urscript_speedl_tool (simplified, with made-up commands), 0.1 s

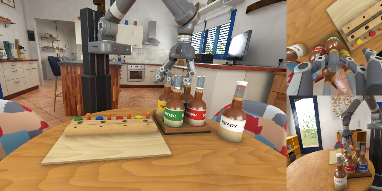R 171 100 652, -3 100 1, -89 -3 46, 28, tips 0 -27 175, 30 95 176, 0 24 178, -30 95 176. Camera 348, 1 26 97, 100 -5 0

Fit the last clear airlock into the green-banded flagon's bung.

speedl(in_tool([0.000, 0.000, -0.006, 0.00, 0.00, -0.09]), a=5)
rq_move(232)
set_thumb([0.000, -0.042, 0.013])
set_index([0.000, 0.000, 0.000])
set_middle([0.000, 0.065, 0.025])
set_ring([0.000, 0.000, 0.000])
